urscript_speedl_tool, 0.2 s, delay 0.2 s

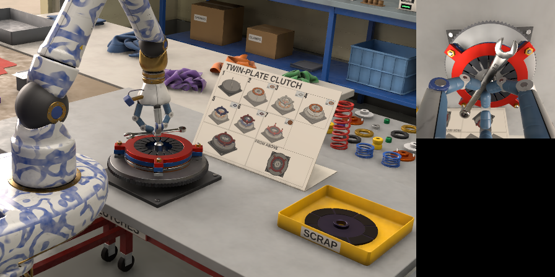R -109 674 1690, 4 100 -1, -29 2 96, 12, tips 0 -18 131, 7 6 131, -12 7 130. Base. Camera 822, 2 37 93, 100 -6 0

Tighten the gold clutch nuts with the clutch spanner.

speedl(in_tool([-0.018, 0.005, 0.004, -0.04, -0.10, -1.28]), a=5)
rq_move(255)
set_thumb([0.000, 0.000, 0.000])
set_index([0.000, 0.000, 0.000])
set_middle([0.000, 0.000, 0.000])
set_base([0.000, 0.000, 0.00])
